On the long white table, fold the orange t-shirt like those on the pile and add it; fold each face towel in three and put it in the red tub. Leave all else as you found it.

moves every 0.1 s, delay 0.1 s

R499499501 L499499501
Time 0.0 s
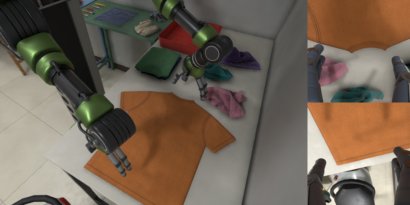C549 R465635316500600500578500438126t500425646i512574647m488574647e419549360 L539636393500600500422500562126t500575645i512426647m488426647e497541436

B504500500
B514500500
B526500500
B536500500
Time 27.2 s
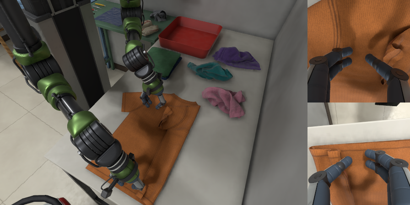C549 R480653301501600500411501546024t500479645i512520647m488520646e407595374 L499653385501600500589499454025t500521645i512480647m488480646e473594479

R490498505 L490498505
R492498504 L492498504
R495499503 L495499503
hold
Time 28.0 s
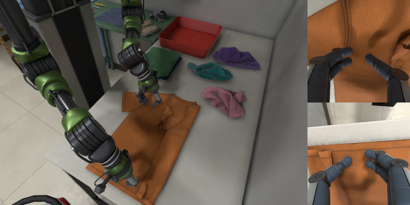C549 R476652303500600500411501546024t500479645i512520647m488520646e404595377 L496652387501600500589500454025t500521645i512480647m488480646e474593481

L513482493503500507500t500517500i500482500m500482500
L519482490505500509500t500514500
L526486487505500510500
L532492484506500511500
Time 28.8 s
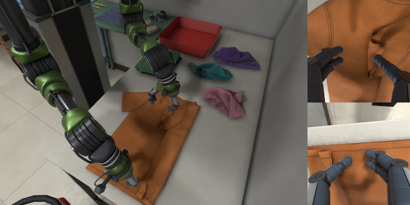C549 R476652303500600500411501546024t500479645i512520647m488520646e404595377 L511646379481598510587521455060t500539646i512462647m488462646e474595463

L518519493
L507519498
L500513501
hold
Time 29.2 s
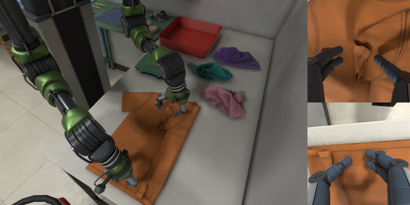C549 R476652303500600500411501546024t500479645i512520647m488520646e404595377 L517652377477596512586526455060t500539646i512462647m488462646e478595456

hold
hold
hold
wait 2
L498500502
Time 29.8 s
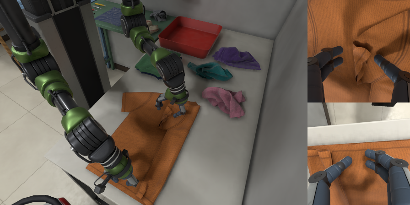C549 R476652303500600500411501546024t500479645i512520647m488520646e404595377 L516653377477597512586526455060t500539646i512462647m488462646e477595456

L496500503
L493500504
L490499506
L488499507
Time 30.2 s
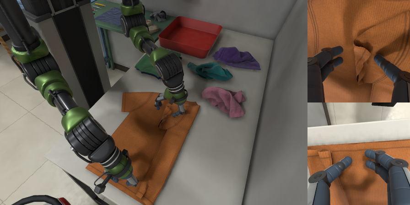C549 R476652303500600500411501546024t500479645i512520647m488520646e404595377 L515653377477597512586526455060t500539646i512462647m488462646e477595457

L486499509
L485500509500501500500
L484501510
L484500510
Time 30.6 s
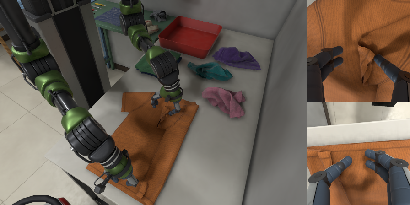C549 R476652303500600500411501546024t500479645i512520647m488520646e404595377 L511653380477597512586526455060t500539646i512462647m488462646e475595460

L485500511
L484500511
L484500511
L484501511
